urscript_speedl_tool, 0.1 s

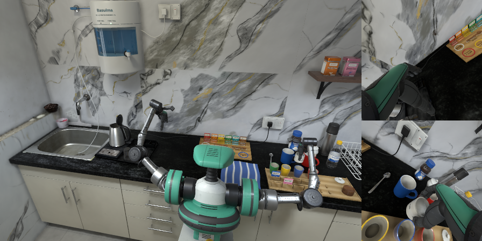R 798 867 1194, 5 99 9, 44 -11 89, 50, tips 15 12 125, 23 77 125, 6 78 125, -10 42 56, -22 42 51. L -123 702 1338, 0 100 0, -20 0 -98, 96, tips 15 12 123, 21 -106 124, 4 -106 125, -13 -107 122, -28 -104 102. Base. Camera 1010, 0 45 89, 100 1 0

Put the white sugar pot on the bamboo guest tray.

speedl(in_tool([0.231, 0.016, 0.021, 0.03, 0.08, -0.14]), a=5) # right
rq_move(161) # right
set_thumb([0.000, 0.000, 0.000]) # right
set_index([0.000, 0.000, 0.000]) # right
set_middle([0.000, 0.000, 0.000]) # right
set_ring([0.000, 0.000, 0.000]) # right
set_little([0.000, 0.000, 0.000]) # right
speedl(in_tool([0.000, 0.000, 0.000, 0.00, 0.00, 0.00]), a=5) # left
rq_move(0) # left
set_thumb([0.000, 0.000, 0.000]) # left
set_index([0.000, 0.000, 0.000]) # left
set_middle([0.000, 0.000, 0.000]) # left
set_ring([0.000, 0.000, 0.000]) # left
set_little([0.000, 0.000, 0.000]) # left
set_base([0.000, 0.000, 0.00])
